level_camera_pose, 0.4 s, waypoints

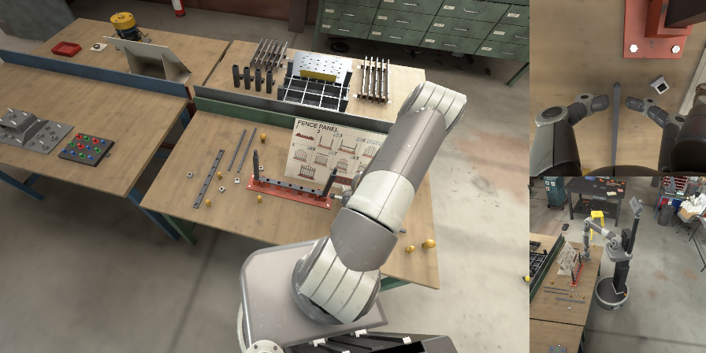R 370 1025 442, 2 100 5, 30 -5 95, 24, tips 0 -25 158, 30 124 157, 0 22 160, -30 125 157. Base. Head -10 58. Camera 1051, 0 85 53, 100 0 0
R593756360502600505530495595024t500500500i500500500m500500500r500500500 B500500500 E500500

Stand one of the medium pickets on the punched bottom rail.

R592762360502600505530495595024
